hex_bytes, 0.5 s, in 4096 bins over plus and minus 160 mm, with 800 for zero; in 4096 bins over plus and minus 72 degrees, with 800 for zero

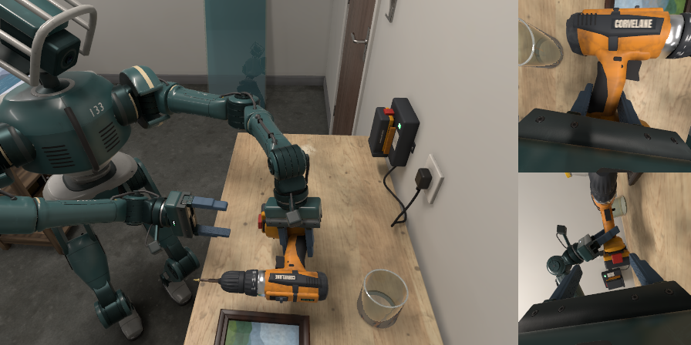R -98 557 491, 99 4 -15, -3 100 6, 86. L 66 598 437, 12 95 -28, -96 18 22, 42. Camera 695, -2 65 76, 100 3 0

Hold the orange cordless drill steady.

80B7FA5E58008008003834E773996680380A81DB3E
